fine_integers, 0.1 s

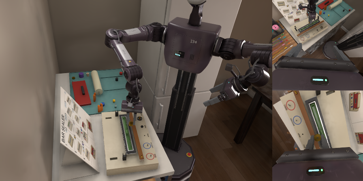R 549 -127 1027, 19 8 -98, 40 -92 0, 23. L 469 219 1288, -2 -67 -74, -100 3 0, 110. Base. Camera 1315 243 1830, -75 -34 -57, -46 89 6
54890,-12655,102701,-30156,-6349,-3136,2334,46903,21870,128781,17593,-18140,6813,11000,0,0,0

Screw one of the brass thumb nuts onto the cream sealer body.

57205,-9898,102095,-30342,-5653,-3181,1871,46897,21939,128766,17583,-18134,6821,11000,11,6,1
